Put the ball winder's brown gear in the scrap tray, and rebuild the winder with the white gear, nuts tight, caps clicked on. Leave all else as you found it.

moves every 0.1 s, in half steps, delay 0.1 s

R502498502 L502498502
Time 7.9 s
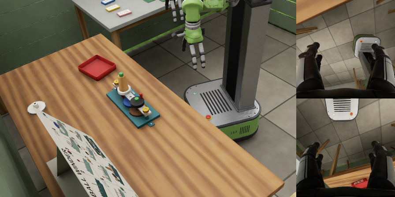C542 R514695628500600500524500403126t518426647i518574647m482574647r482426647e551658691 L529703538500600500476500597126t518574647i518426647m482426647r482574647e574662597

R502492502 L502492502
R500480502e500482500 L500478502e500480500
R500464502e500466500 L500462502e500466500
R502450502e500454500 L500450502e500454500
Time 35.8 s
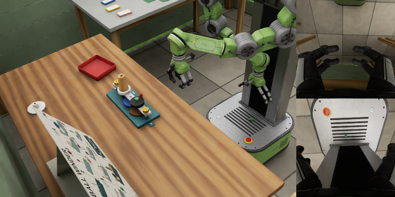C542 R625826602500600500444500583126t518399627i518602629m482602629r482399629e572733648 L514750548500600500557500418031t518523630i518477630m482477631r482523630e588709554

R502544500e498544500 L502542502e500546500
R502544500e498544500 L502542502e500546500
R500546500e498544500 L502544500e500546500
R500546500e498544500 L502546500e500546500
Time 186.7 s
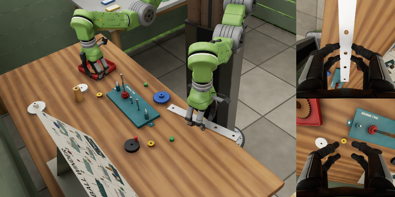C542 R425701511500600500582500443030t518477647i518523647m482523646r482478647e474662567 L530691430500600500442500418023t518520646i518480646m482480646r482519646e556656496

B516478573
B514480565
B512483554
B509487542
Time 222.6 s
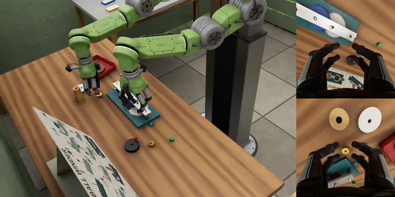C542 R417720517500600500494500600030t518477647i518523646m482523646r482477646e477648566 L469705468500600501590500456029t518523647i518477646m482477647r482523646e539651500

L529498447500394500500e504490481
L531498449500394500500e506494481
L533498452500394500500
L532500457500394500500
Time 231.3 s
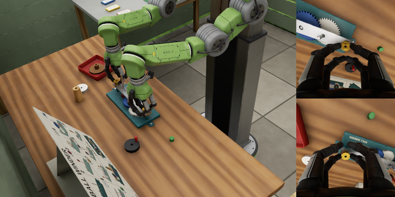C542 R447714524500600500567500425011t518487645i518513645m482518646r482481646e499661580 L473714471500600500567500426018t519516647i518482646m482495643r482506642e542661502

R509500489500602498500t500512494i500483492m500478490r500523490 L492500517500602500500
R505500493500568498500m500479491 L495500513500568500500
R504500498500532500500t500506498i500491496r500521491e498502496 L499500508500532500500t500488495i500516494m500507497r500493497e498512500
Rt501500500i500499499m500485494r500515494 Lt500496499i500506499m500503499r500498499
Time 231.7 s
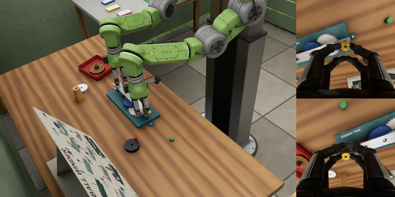C542 R448714522500600500523500403000t518493642i518505641m482517646r482483646e499663579 L471714473501600500523500403018t519516647i518482646m482495643r482506642e542662503

Rt500490503i500510504m500496499r500503499 Lt500501500i500499500m500499500r500501500
R502498502500498498500t500484504i500518505m500505501r500495501 Lt500501500m500499500r500501500
R502498502500492500500i500518505m500506501r500494501 L502500502500492500500t500501500i500498500m500498500r500501500
R501500506500462500500m500506501r500494501 L504500496500462502500t500501500i500497500m500498500r500502500
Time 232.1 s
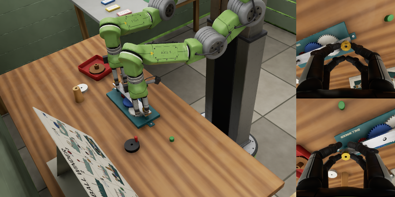C542 R448714522500600500522500402018t518481646i518516645m482520646r482480646e499662579 L471714473501600500522500402022t519519647i518481646m482493643r482508643e542663503

R497498510500428500500m500503500r500497500e500500504 L507500491500428502500t500504499i500494500m500492501r500508501
R493498515500400500500i500501500r500499500 L511498489500400500500t500505499i500496500m500489502r500511502
R489498515498386500500m500499500 L513498489500384500500i500498500m500488503r500511503
R487500513500378500500 L517498490500378500500t500501500i500501500m500491502r500508502
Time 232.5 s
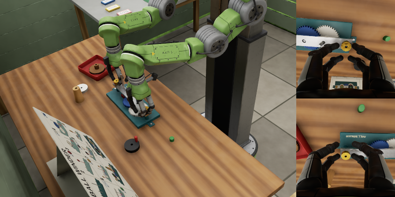C542 R447714525501600500576499435031t518477647i518523647m482523646r482477647e499661580 L473714471500600500576500435032t519524646i518476646m482483645r482517645e543661503

R483498510500376502500 L519498492500376500500t500499500
R482498504500374502500 L520498496500376500500m500497501r500503501e514494503
R484498500500374500500 L520500500500376500500
R483498496500376500500 L521500506500376500500
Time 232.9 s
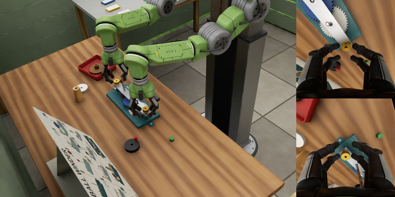C542 R443714526500600500600500507031t518477647i518523647m482523647r482477647e498659580 L476714470500600500600500506030t519523646i518477646m482478646r482522646e545659503

R485498493498376500500 L519498510500376500500
R485496489498376502500 L516498514500374500500
R489498489498376502500 L514498517500374500500
R494498484498376500500 L510498517500376500500
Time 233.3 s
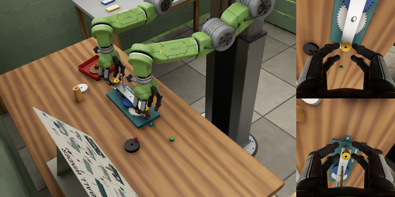C542 R440714523500600500549500587031t518477647i518523647m482523647r482477647e495654577 L480714472500600500549500587030t519523646i518477646m482477647r482522646e550655505

R498498482500376500500 L506498519500376500500e507490507
R502498482500376502500 L502498520500376500500
R504500483498376502500 L498500518500376500500
R509498485498378500500 L494500519500378500500
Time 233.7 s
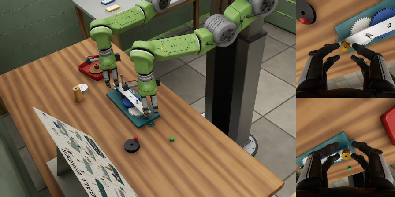C542 R440714519500600500464500593031t518477647i518523647m482523647r482477647e493650575 L480714476500600500464500593030t519523646i518477646m482477647r482522646e551652506

R511498487498388500500 L491498515500388500500
R509498491498420500500 L495498511500420500500
R508498497500454500500t500503500i500497500m500497500r500503500 L497498506500454500500t500497500i500502500m500503500r500498500
R504498500500480500500t500505500i500495500m500495500r500505500 L500498504500480500500t500495500i500504500m500505500r500495500
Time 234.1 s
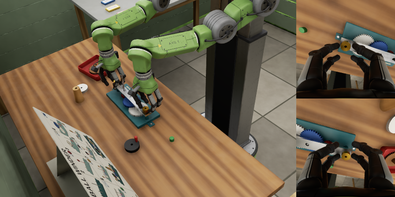C542 R441714517500600500420500560031t518477647i518523647m482523647r482477647e494648574 L479714478500600500420500559030t519523646i518477646m482477647r482522646e550650507

Rt500505500i500495500m500495500 L500498502m500505500
Rt500505500i500495500m500495500r500505500 Lt500495500i500504500m500505500r500495500
Rt500505500i500495500m500499500r500505500 Lt500495500i500504500m500505500r500495500
R502498502t500503499i500495498m500494498r500505498 Lt500497499i500505499m500505499r500496499
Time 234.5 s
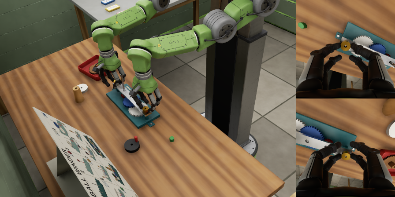C542 R441714517500600500417500555017t518484647i518517647m482519647r482481647e494648574 L478714478500600500416500555021t519518647i518481647m482484647r482516647e550649507

Rt500507496i500489495m500486494r500513494 Lt500492496i500513495m500512495r500488495
Rt500512494i500482491m500478490r500521490 Lt500486493i500522490m500519490r500482491
Rt500511494i500483492m500476489r500522490 Lt500485493i500522490m500517491r500483491
R500498502500512500500t500507497i500489495m500477490 L504498500500514500500t500484493i500523490m500512494r500488494
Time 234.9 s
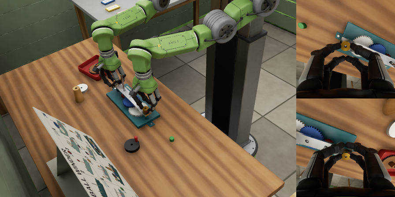C542 R441714517500600500417500555000t518493642i518504641m482518646r482483646e494648574 L478714478500600500417500555019t519517646i518482646m482495642r482506642e550649507

R496496504500536500500t500502499i500496499m500481493r500518493 L506498497500536500500t500484494i500523491r500489495
R495496509500568500500t500495502i500506503m500491497r500508497 L509498493500568500500
R493498515500598500500t500492503i500511504m500496499r500503499e498504500 L511498489500598502500m500511495e504520498
R494498519500616500500e498498502 L509498485500616502500e502524496
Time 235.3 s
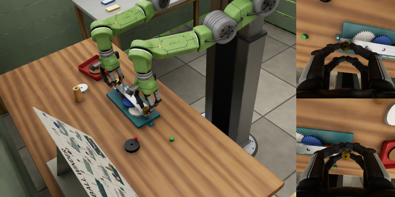C542 R440714518500600500439500579000t518490643i518506642m482518646r482482646e493649574 L479714477501600500440500580018t519517646i518482646m482495642r482506642e550650507

R498498520500624500500t500502499i500498499m500487495r500512495 L506498481500622500500
R502498520502626500500t500511496i500486494m500479491r500521492 L502498482500624500500
R504498520502626500500t500512495i500483492m500477490r500523490 L496498482500626500500
R508498517500624500500i500489495 L492498483500626500500
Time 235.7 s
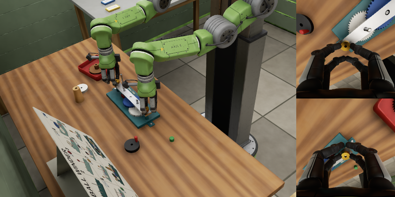C542 R439714522500600500522500598000t518492643i518505642m482517646r482482646e494650576 L480714473500600500521500598018t519517646i518482646m482495642r482506642e551654506

R512498517500624500500t500502499i500496499m500482493r500518493 L488498485500624502500
R515498512500624500500t500495502i500506503m500492498r500508498 L487498489500624502500
R517498510500624498500t500492503i500510504m500496499r500504499 L483498492498624502500
R519498506500624498500 L481498496498624500500
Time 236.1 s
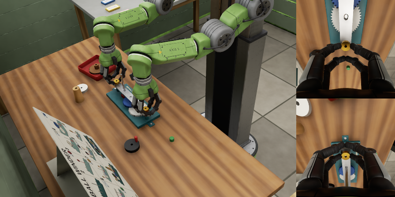C542 R442714525500600500593501536004t518489644i518508643m482518647r482482646e497656580 L478714470500600500593500536018t519517646i518483646m482495642r482506642e547657504

R520500502500624498500t500501499i500499499m500487495r500512495 L482498502500624500500
R520500498502626500500t500510496i500486494m500479491r500521491 L483498506500626500500
R519500494502624500500t500512495i500483492m500477490r500523490 L483498510500626500500
R517498492500624500500i500488494 L485498514500624500500
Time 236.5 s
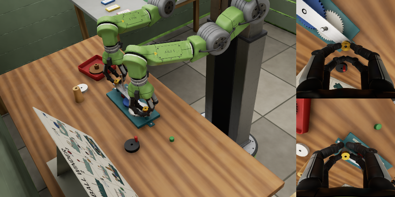C542 R445714525500600500592500460000t518492643i518505642m482517646r482482646e499659581 L474714470500600500592500460018t519517646i518483646m482495642r482506642e544659503

R515498488498624498500t500503499i500496499m500482493r500518493 L488498515500624500500
R511498489500608498500t500495502i500507503m500492498r500508498 L492498517500608500500
R507498491500580500500t500492503i500511504m500496499r500504499 L495498515500580500500
R504498496500548500500t500492502i500511503m500497499r500503499 L499498508500548502500t500491497i500511496m500506498r500494498
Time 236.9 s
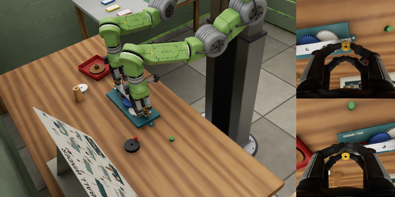C542 R448714523500600500536500407000t518490644i518507643m482518647r482482646e499663580 L472714473501600499535499406018t519517647i518483646m482495642r482506642e542661503

Rt500492501i500510502m500500499r500500499 Lt500499500i500500501m500501500r500499500
R502500502t500493501i500509502m500503500r500497500 Lt500501500i500499500m500499500r500501500e494512497
Rt500494501i500508501m500504500r500496500 Lt500502500i500499500m500499500r500501500
R500498504500480500500t500496501i500505501m500504500r500496500 L502500498500478500500t500502499i500498499m500498499r500502499
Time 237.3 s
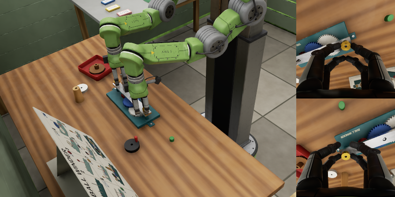C542 R448714522500600500522500402023t518480646i518519646m482520647r482480646e499664579 L471714473500600500522500402022t519519647i518481647m482493643r482507643e542662503

R499498508500446500500 L505500493500446500500t500502500i500498500m500497500r500503500
R495498513500414500500m500501500r500499500 L509500489500414500500t500504500i500495500m500490502r500509502e500494496
R491500515500392500500e500490502 L513498489500392500500i500497500m500488503r500511503e504494496
R487498513498380500500e498498500 L515498488500380500500m500489503r500511503e506492497
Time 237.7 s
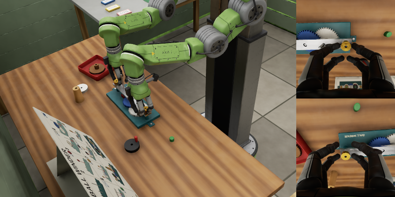C542 R447714524500600500569500427029t518477646i518522646m482523647r482477646e499662580 L472714471500600500569500427030t519523647i518477647m482485644r482515644e543661503

R485500512498376500500 L519500492500376500500t499500500m500493502
R485498508500374502500 L520498496500374500500m500496501r500504501
R482498504500374502500 L520498500500374500500m500497501r500502501
R484498500500376502500 L521498504500376500500r500502501
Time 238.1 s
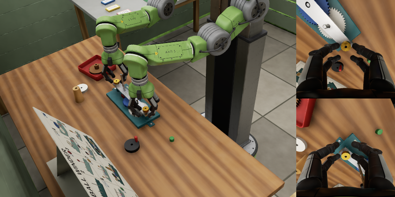C542 R443714526500600500600500507029t518477646i518522646m482523647r482477646e498660580 L476714470500600500600500507030t518523647i518477646m482478646r482522646e546659503

R483498496500376500500 L519500506500376500500
R487498491500376500500 L517500510500376500500
R487498487498376502500 L516498514500376500500
R492500485498376500500e495494494 L512498517500376500500e513490509
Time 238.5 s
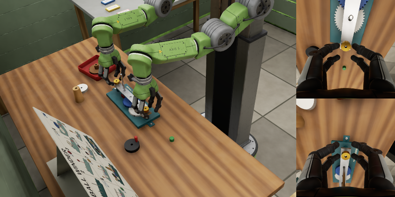C542 R440714524500600500559500581029t518477646i518522646m482523647r482477646e495656578 L479714472500600500558500581030t518523647i518477646m482477647r482523647e549655505

R496498484498376500500e493502493 L508498519500376500500e511492507
R500498482500376500500 L502498520500376500500
R502498482500376502500 L500500520500376500500
R506498483498376502500 L496500519500376500500
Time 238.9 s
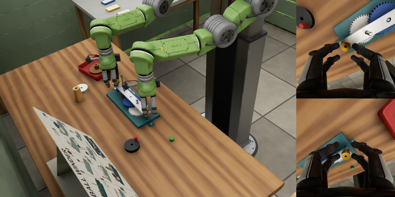C542 R439714520500600500475500597029t518477646i518522646m482523647r482477646e493655575 L480714475500600500475500597030t518523647i518477646m482477647r482523647e551653506

R511498487498380500500 L494500517500380500500
R511498491500402500500 L493498513500402500500
R508498495500438500500 L497498508500438500500
R506500497500470500500t500504500i500495500m500495500r500504500 L498498504500470500500t500494500i500505500m500505500r500495500
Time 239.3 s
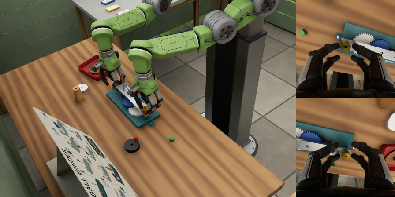C542 R441714518500600500420500559029t518477646i518522646m482523647r482477646e494653574 L479714478500600500420500559030t518523647i518477646m482477647r482523647e550649507

R502498500498488500500 L500498502500488500500
Rt500505500m500495500r500504500 L500498502t500494500m500505500r500495500
Rt500505500i500495500m500495500r500504500 Lt500499500i500505500m500505500r500495500
Rt500504500m500499500r500499500 Lt500496499i500505499m500504499r500496499
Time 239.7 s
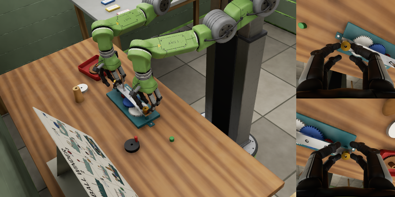C542 R441714517500600500416500555019t518483646i518517646m482519647r482480647e494653574 L478714478500600500416500555022t518518647i518481647m482483647r482517647e550649507

Rt500502499i500495498m500494498r500506498 Lt500490496i500514495m500512495r500488495
Rt500506497i500489495m500486494r500514495 Lt500484493i500521491m500519491r500481491
R500500502500514500500t500511494i500482491m500478490r500522491 L502500500500514500500t500483492i500523489m500518491r500482491
R498498504500538500500t500511495i500483492m500477490r500522491 L506498497500536500500t500482493i500524490r500487495
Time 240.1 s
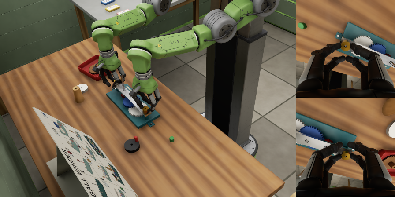C542 R441714517500600500417500556006t518488645i518509643m482518646r482482646e494653574 L478714478500600500417500556019t518517646i518482646m482494642r482506642e550649507

R495498509500568500500i500490495 L509498493500568500500m500511495r500489495
R493498513500598500500t500503499i500497499m500481492r500517493 L511498489500598502500
R494498517500616500500t500496502i500506503m500491497r500507498 L511498485500616502500
R496498519502624500500t500492503i500511504m500496499r500503499 L506498483498624500500
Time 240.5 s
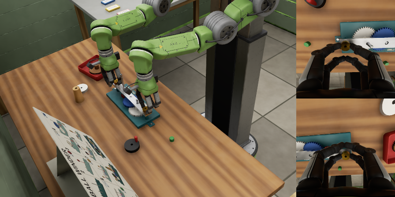C542 R439714520500600499467501594000t518491643i518504642m482517646r482482646e494655575 L480714476500600501467499594018t518516647i518482646m482494642r482505642e551651506

R502498520502624500500 L502498482498626500500
R506500519500624500500t500502499i500498499m500487495r500512496e502508504 L498498482500624500500e489522491
R510500519500624500500t500511496i500486494m500479491r500520492 L494498483500624500500t500484493i500523490m500510495r500490495
R512500517500626500500t500512495i500483493m500477490r500522491 L490498485500624500500
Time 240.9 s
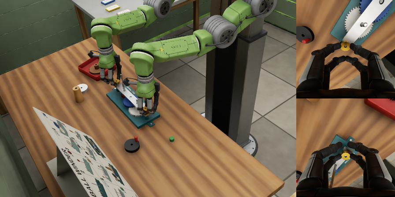C542 R440714524500600500552500586002t518490644i518507642m482517646r482482646e495658578 L480714472500600500552500586018t518516647i518482646m482494642r482505642e549655505

R515498512500624500500i500489495 L487498487500624500500i500522491m500509496r500491496
R517498510500624498500t500502499i500496499m500482493r500518493 L483500492500624500500
R519498506500624498500t500495502i500506503m500492498r500507498 L481500496500624502500
R520498502502624498500t500492503i500511504m500496499r500503499 L482498500500624502500
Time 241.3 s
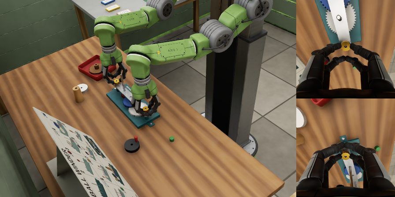C542 R443714526500600499599500514000t518491643i518504642m482518646r482482646e497662580 L477714470500600500599500515018t518517647i518483646m482494642r482506642e546658503

R520500498502624500500t500493502i500510503 L482498504500626500500
R517500494500626500500t500501499i500499499m500487495r500512496 L483498508500626500500
R517500492500624500500t500511496i500486494m500479491r500521492 L485498512500624500500
R515500488500624498500t500512495i500483492m500477490r500523490 L488500515500624500500
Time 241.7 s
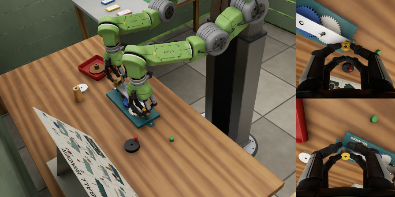C542 R446714525499600500581500441008t518487645i518511644m482518646r482482646e499665580 L473714471500600500581500441018t518517647i518482646m482494642r482506642e543659502

R511498487500608498500 L492500517500608500500
R507498491500580500500t500502499i500496498m500482492r500518493 L495498515500580502500
R504498496500548500500t500500499i500499500m500484494r500516494 L499498508500548502500t500492497i500512496m500505498r500495498
Rt500494502i500507503m500492497r500508497 Lt500499500i500500501m500501500r500499500
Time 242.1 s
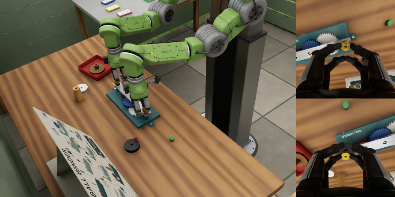C542 R448714522500600500524500403000t518491643i518504641m482517646r482482646e498668578 L472714473500600500523500403019t518517647i518482647m482494642r482506643e542662503

Rt500487503i500517505m500502500r500498500 Lt500501500i500499500m500499500r500501500e494508497
Rt500486504i500519505m500505501r500495501 L500500502500498500500t500502500i500499500m500498500r500502500
R500500504500480500500m500505500r500494501 L502500500500478500500t500502499i500498499
R499500508500446500500t500497501i500506501m500505500 L505500493500446500500t500502500i500497500m500497500r500503500
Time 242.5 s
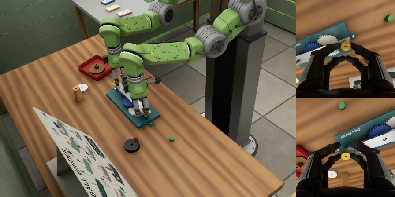C542 R448714522500600500526500404028t518477647i518521646m482521647r482478647e498668578 L471714473500600500526500404023t518520647i518481647m482492643r482508643e542662503

R495498513498414500500m500502500r500498500 L509500489500414500500t500505500i500495500m500490502r500510502
R491498515498392500500 L513498489500392500500t500504500i500497500m500488503r500512503e504494496
R489498515500380500500r500501500 L515498488500380500500t500502500m500489503r500511503
R487500511500376502500 L517498492500376500500m500493502r500507502
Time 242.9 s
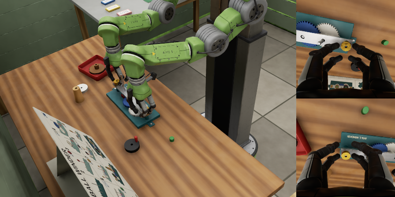C542 R446714525500600500576499435030t518477647i518523647m482523647r482477647e498666580 L473714471500600500576500435031t518524647i518477647m482483645r482517645e543661503

R485500508500374502500 L520500496500374500500r500504501
R482498504500374500500 L520498498500374500500
R482498500500376500500 L520500502500376500500
R483498494498376502500 L521500508500376500500m500499500r500501500
